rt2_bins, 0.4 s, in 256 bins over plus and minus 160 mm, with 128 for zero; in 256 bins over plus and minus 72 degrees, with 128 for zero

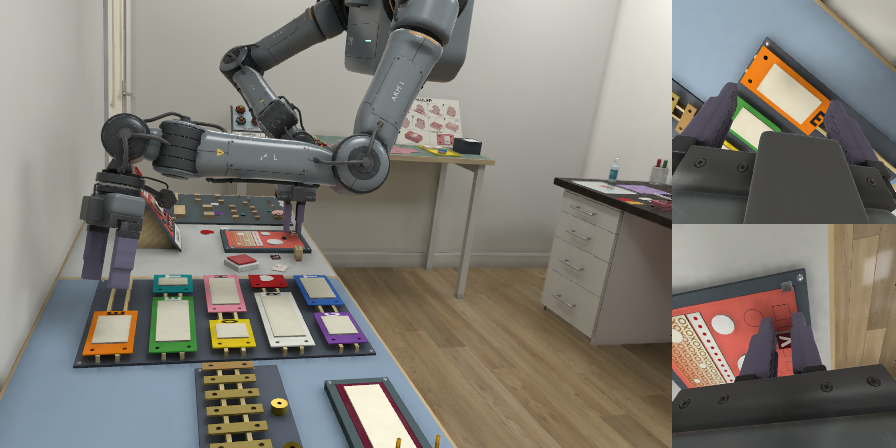R 179 -121 853, 0 0 -100, -100 0 0, 19. L 567 390 927, 13 30 -95, 45 -87 -21, 94. Base. Camera 475 1273 1276, -27 -92 -27, -96 25 10

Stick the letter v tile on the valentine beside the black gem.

0 128 128 120 128 128 128 219 128 128 128 128 128 128 0 128 128 128
